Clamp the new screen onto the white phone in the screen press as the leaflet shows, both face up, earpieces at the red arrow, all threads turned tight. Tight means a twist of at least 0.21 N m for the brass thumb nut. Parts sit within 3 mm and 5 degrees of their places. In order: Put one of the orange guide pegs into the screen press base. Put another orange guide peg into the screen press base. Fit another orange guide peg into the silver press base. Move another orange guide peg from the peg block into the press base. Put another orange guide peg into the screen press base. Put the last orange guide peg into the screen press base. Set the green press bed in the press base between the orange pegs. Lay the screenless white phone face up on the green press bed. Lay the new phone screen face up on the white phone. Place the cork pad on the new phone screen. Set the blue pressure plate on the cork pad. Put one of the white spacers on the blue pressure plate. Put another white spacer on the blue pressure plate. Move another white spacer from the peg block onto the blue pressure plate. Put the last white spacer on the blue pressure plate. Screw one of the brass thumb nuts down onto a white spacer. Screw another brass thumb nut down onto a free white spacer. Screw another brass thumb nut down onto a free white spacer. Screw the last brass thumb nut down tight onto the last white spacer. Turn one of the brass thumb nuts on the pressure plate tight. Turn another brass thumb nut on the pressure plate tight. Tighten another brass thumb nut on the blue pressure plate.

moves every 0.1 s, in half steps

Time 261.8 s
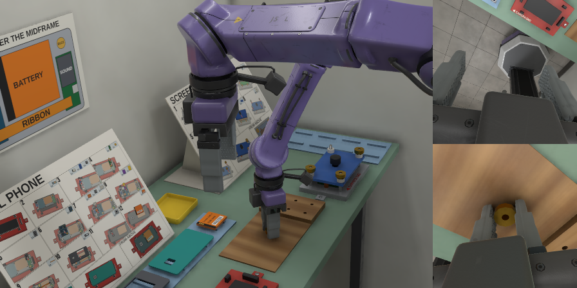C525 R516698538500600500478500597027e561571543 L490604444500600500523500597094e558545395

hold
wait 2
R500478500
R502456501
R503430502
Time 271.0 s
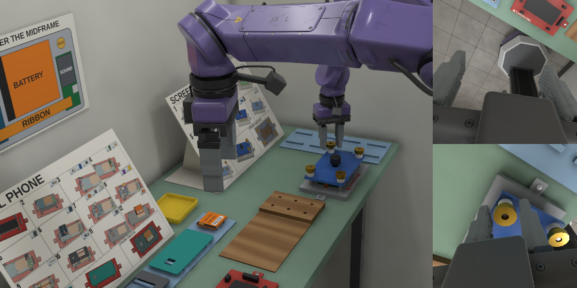C525 R568684621500600500597500524036e584555584 L490604444500600500523500597094e559545395

R500500500501356498500
R500500500501356498500
R500500500500356500500e534498529
R499500502500356500500
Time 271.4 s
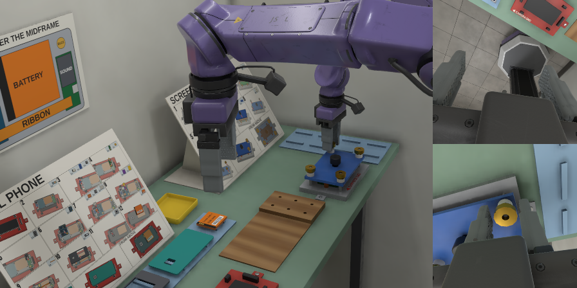C525 R568684621500600500552500585036e589554590 L490604444500600500523500597094e559545395

R499500502500356500500
R500500500501356498500
R500498500501356498500
R500500500500356500500
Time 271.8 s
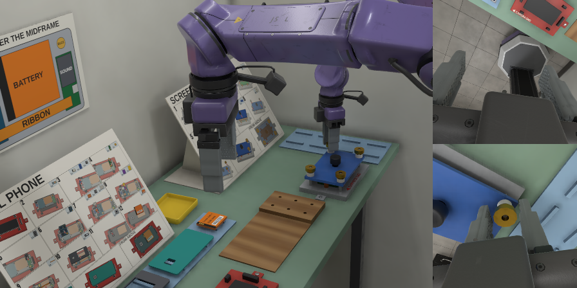C525 R568684621500600500476500597036e595554594 L490604444500600500523500597094e559545395

R500500500500356500500
R502500501500356500500
R500500500502356501500
R500500500502356501500
